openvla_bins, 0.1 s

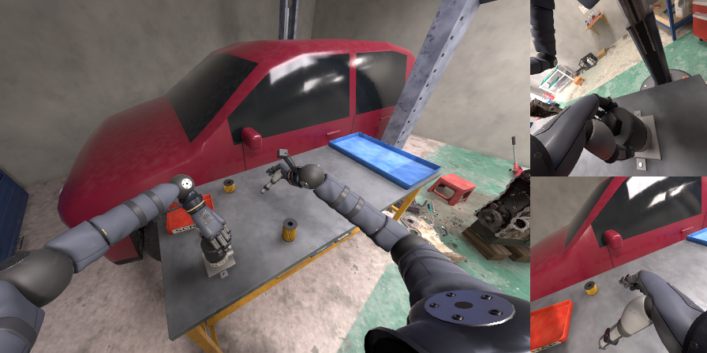R 6 17 686, -70 46 54, 20 -60 77, 96, tips 15 -12 123, 21 106 124, 4 106 125, -13 107 122, -28 104 102. L -178 229 597, -1 79 62, -81 -37 46, 69, tips 17 -7 125, 22 -90 125, 4 -91 125, -13 -84 121, -28 -85 109. Base. Camera 656, 0 -79 -62

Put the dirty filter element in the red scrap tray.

128 128 128 128 128 128 255 128 128 128 128 128 128 128 128 128 128 128 128 128 128 128 128 128 128 129 96 103 143 128 128 128 128 128 128 128 128 128 128 128 128 128 128 128 128 128 128
